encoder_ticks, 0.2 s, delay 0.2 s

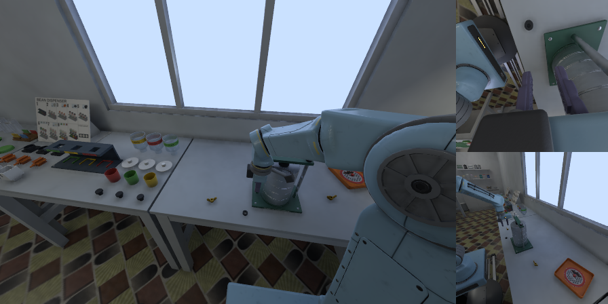R joints -2 6 21 118 -20 66 -83, 402 136 168, -1 0 -100, 100 -2 -1, 31. Torso joints 379. Camera 26 195 601, 79 10 -60, 12 -99 0
2028,2119,2291,3393,1817,2800,1109,31,379

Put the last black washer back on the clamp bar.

1963,2213,2299,3492,1822,2578,1295,31,379
